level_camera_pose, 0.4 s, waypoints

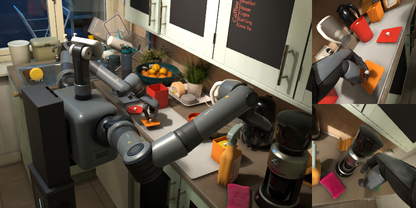R 352 611 938, 0 100 0, 100 0 4, 8, tips 17 29 123, 25 63 125, 6 44 75, -13 41 66. L 5 864 1538, 0 100 -1, -100 0 9, 0, tips 15 -33 123, 24 -57 125, 6 -43 67, -13 -40 60. Base. Camera 1826, 2 45 89, 100 -4 0
R588653485500600500600500504008t500500500i500500500m500500500r500500500 L501716635500600499400500509000t500500500i500500500m500500500r500500500 B500500500

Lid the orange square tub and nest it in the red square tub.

R588653484500600500600500504008m500501500r500500499 L510702628500600499400500509000t504488497i499513495m500499496r500499498
